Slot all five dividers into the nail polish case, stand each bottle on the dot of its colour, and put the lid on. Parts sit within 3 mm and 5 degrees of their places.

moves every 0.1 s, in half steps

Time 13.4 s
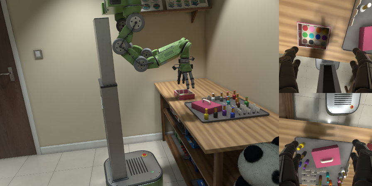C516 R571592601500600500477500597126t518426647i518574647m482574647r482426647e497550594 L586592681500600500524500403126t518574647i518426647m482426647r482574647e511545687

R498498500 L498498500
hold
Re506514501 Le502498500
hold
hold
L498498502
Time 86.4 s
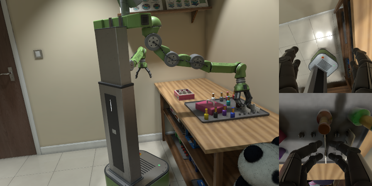C516 R668633593503595469600500510012t518486646i518515646m482514646r482486646e591555612 L502609777500600500599500484126t518574647i518426647m482426647r482574647e468567712

R497500498i500496500
R497500500t500504500i500495500m500496500r500504500
Rt500504500i500495500m500496500r500504500
R497498500t500504500i500495500m500496500r500504500
Rt500504500i500495500m500496500r500504500
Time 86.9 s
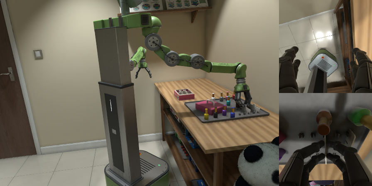C516 R668634593503595469600500509001t518492646i518509647m482509646r482491646e592555612 L502609777500600500599500484126t518574647i518426647m482426647r482574647e468567712

Rt500499500i500500499m500501500r500505500
R497494500t500504498i500494497m500494497r500506497
R496476499t500508496i500487494m500488494r500511494
R496450499t500512495i500483492m500482492r500514492
R497418500t500511495
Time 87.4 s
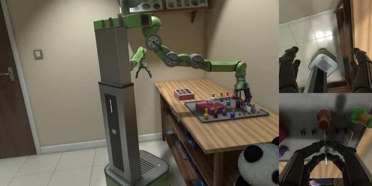C516 R668629593503595469600500509000t518493646i518507646m482508646r482493646e590554612 L502609777500600500599500484126t518574647i518426647m482426647r482574647e468567712

R492400507500498500500m500485493
R471412533500484500500r500514493e463502514
R449440562500470500500e438532527
R433470582499464502500
R428488591499462502500
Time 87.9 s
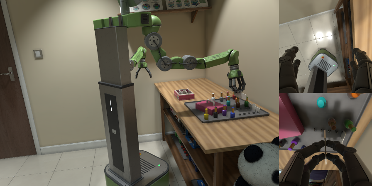C516 R660611604509595470596499527000t518493646i518507646m482507646r482493646e578558616 L502608777500600500599500484126t518574647i518426647m482426647r482574647e468567711

R427498593500462503500
R427500593500462503500
R427502590500462503500
R427502590499462502500
R427500593500462500500
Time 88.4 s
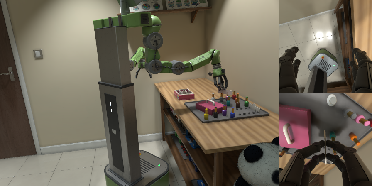C516 R642611628519595474582500558000t518493646i518507646m482507646r482493646e558566623 L502609777500600500599500484126t518574647i518426647m482426647r482574647e468567711

R427500593502462501500
R428502591500462503500
R428502591500460503500
R427502590502460501500
R424502588502462501500
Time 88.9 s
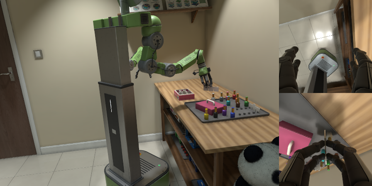C516 R624611653526595482556500583000t518493646i518507646m482507646r482493646e543569625 L502609777500600500599500484126t518574647i518426647m482426647r482574647e468567711

R419502584502462501500e460514502
R415500579500462503500
R412502573500462503500
R409500571502462501500
R404502567502460501500
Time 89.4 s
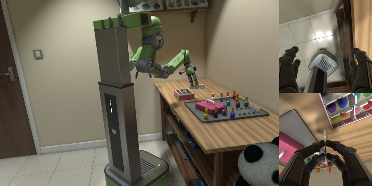C516 R602611674531595492526500597000t518493646i518507646m482507646r482493646e532571624 L502609777500600500599500484126t518574647i518426647m482426647r482574647e468567712

R407506564500460500500
R414520557500464500500
R429534548500468503500
R457540529500474503500
R483538509502482501500
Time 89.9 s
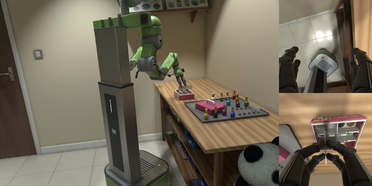C516 R583616688532595501495501600000t518493646i518507646m482507646r482493646e526574622 L502609778500600500599500484126t518574647i518426647m482426647r482574647e468567712

R496524499
hold
hold
R498500499
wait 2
R500500497
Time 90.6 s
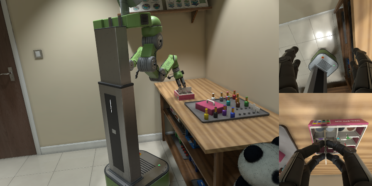C516 R582620688531595503492500600000t518493646i518507646m482507646r482493646e525575621 L502609778500600500599500484126t518574647i518426647m482426647r482574647e468567712

R501500496
hold
hold
hold
R500502500
R501506498500498503500
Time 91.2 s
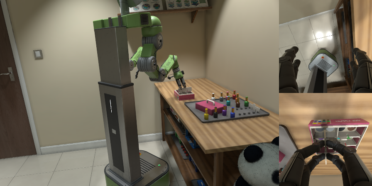C516 R583620688531595503492500600000t518493646i518507646m482507646r482493646e525575621 L502609777500600500599500484126t518574647i518426647m482426647r482574647e468567712

R501508498
R501510498
R501510498
R500510497
R500510497
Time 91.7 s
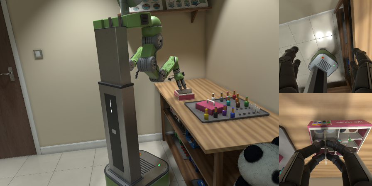C516 R583623688530595503491500600000t518493646i518507646m482507646r482493646e525576620 L502609778500600500599500484126t518574647i518426647m482426647r482574647e468567712

R498510499
R498510499
R498510499
R500510497
R500510497
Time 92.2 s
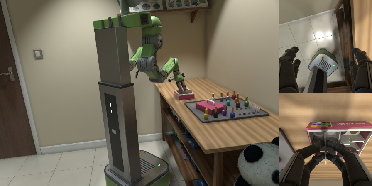C516 R583626688530595503491500600000t518493646i518507646m482507646r482493646e525577620 L502609778500600500599500484126t518574647i518426647m482426647r482574647e468567712

R500512497
R498512499
R498510499
R500510497
R500512497
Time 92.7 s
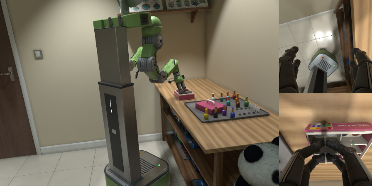C516 R583629688530595503491500600000t518493646i518507646m482507646r482493646e525578620 L502609778500600500599500484126t518574647i518426647m482426647r482574647e468567712

R500512497
R498510499
R498510499
R500510497
R500510497
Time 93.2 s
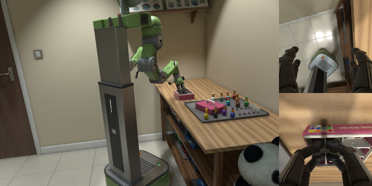C516 R583632688530595503491500600000t518493646i518507646m482507646r482493646e525579620 L502609778500600500599500484126t518574647i518426647m482426647r482574647e468567712

R500508497
R498506499
hold
hold
R501502498t500509495i500487494m500487494r500512494
R500500497t500504498i500495498m500495498r500505498
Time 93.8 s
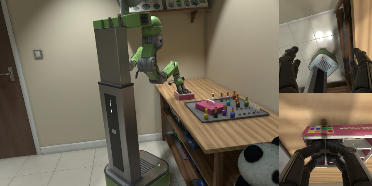C516 R583633688530595503491500600000t518493646i518507646m482507646r482493646e525579620 L502609777500600500599500484126t518574647i518426647m482426647r482574647e468567712

R500496497t500499500i500501500m500501500r500499500
R498494499t500499500
Rt500498500i500501500m500502500r500498500
Rt500498500i500502500m500502500r500498500
R500498497t500496500i500505500m500504500r500496500
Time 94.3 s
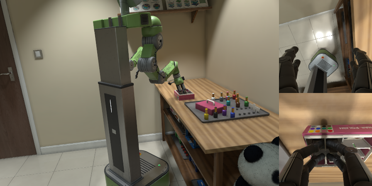C516 R583632688530595503491500600004t518490646i518510647m482510646r482490646e525579620 L502609777500600500599500484126t518574647i518426647m482426647r482574647e468567712

Rt500496500m500504500r500496500
Rt500496500i500504500r500496500
Rm500502500
R500490500
R500472500
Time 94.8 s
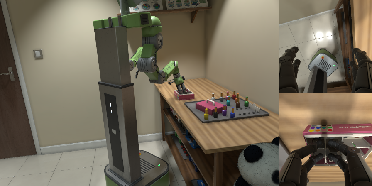C516 R583631688530595503491500600013t518486646i518514647m482514646r482486646e525579620 L502609778500600500599500484126t518574647i518426647m482426647r482574647e468567712

R498450499
R498428499
R498428499
R501442498m500501500
R500466497
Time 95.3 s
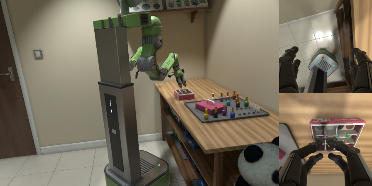C516 R583616688530595503491499600013t518486646i518514647m482514646r482486646e526574621 L502609777500600500599500484126t518574647i518426647m482426647r482574647e468567712

hold
hold
hold
B499499504
B496495516
B493489532
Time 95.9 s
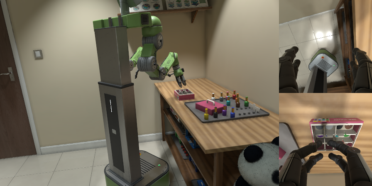C516 R582615689530595503489500599013t518486646i518514647m482515646r482486646e526573621 L500609777500600500599500485126t518574647i518426647m482426647r482574647e466567711

B489484548
B487480560
B485478568
B485476570
B485477568
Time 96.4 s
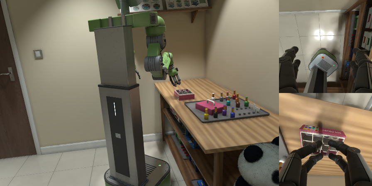C516 R570615699529595510468500595013t518486646i518514647m482515646r482486646e530573621 L471608767500600500600500507126t518574647i518426647m482426647r482574647e453567695

B487480562
B490484551
B493489535
B496494519
hold
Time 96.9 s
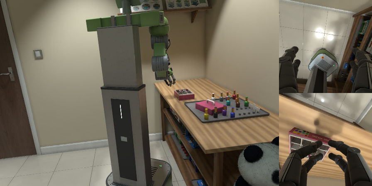C516 R560615705526595515453500588013t518486646i518514647m482515646r482486646e533573622 L451608756500600500597500523126t518574647i518426647m482426647r482574647e445567683

hold
hold
hold
hold
R504498495
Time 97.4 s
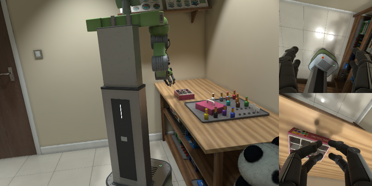C516 R560615706527595514453500588013t518486646i518514647m482515646r482486646e533573622 L451609757500600500597500523126t518574647i518426647m482426647r482574647e445567683

R520500491500508500500
R544500485500516500500
R571500475500524500500
R592502467503532501500
R601502464503536501500
